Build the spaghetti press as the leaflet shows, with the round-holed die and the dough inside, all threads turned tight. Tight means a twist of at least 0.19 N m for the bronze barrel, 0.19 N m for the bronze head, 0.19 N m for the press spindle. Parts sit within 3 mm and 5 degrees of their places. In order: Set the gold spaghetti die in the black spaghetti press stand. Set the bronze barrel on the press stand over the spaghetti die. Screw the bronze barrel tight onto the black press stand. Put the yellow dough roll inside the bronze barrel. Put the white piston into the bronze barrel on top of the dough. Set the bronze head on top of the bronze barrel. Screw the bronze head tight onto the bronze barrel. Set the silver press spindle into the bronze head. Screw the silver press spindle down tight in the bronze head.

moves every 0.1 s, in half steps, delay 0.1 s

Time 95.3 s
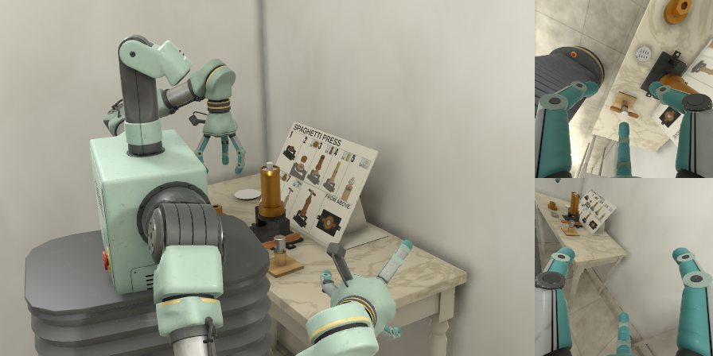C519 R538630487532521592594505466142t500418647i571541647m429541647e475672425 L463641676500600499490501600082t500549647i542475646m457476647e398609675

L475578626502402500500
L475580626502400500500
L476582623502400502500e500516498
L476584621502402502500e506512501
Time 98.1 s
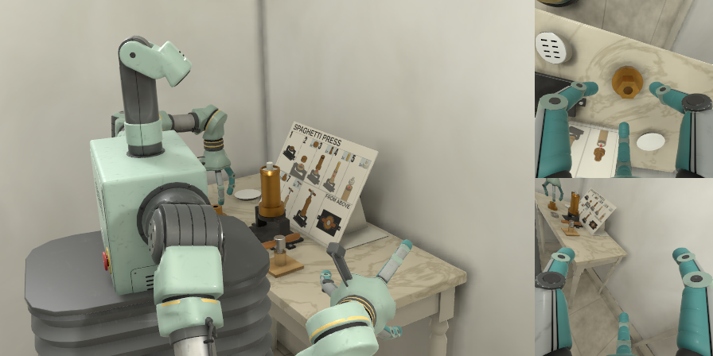C519 R538630488532521592594505466142t500418647i571541647m429541647e476672425 L453679724500600500403500524082t500549647i542475646m457476647e403611676

L487526498
L485548499
L487562498
L491568498
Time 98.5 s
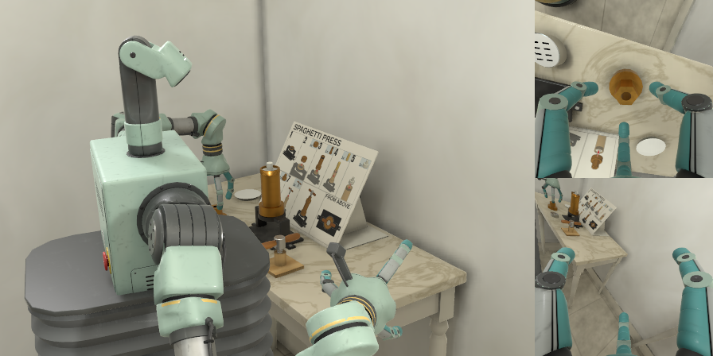C519 R538630488532521592594505466142t500418647i571541647m429541647e476672425 L452685724500600500403500524082t500549647i542475646m457476647e403611676

L496566499e544452514
L498552498
L498536500
L498518498502498500500
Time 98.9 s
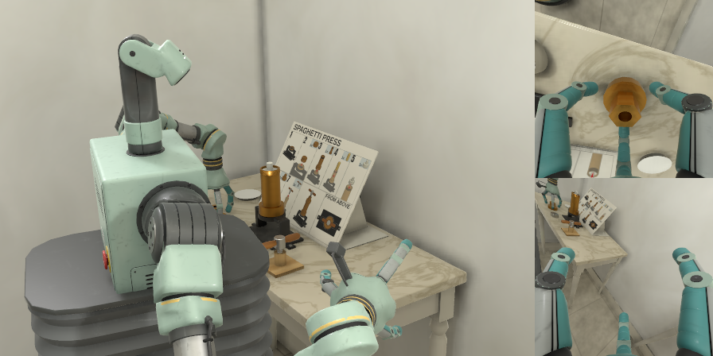C519 R538630488532521592594505466142t500418647i571541647m429541647e475672425 L452695725500600500403500524082t500549647i542475646m457476647e409605678

hold
hold
L500496498500500500500
hold
